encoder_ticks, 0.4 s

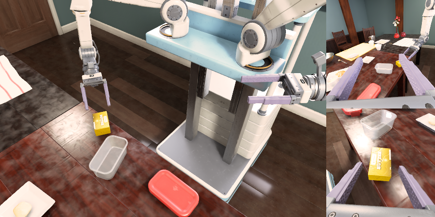R joints 46 66 108 74 56 7, 654 -291 78, 45 68 -57, 83 -56 0, 80. L joints 70 31 138 56 92 7, 523 262 369, 59 -80 -7, -80 -59 -3, 80. Torso joints 764. Camera 1041 406 766, -55 -47 -69, -64 77 -1
2570,2801,3281,2893,2688,2122,80,2846,2405,3620,2688,3093,2125,80,764

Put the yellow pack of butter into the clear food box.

2546,2844,3255,2923,2684,2110,80,2846,2405,3620,2687,3093,2125,80,764
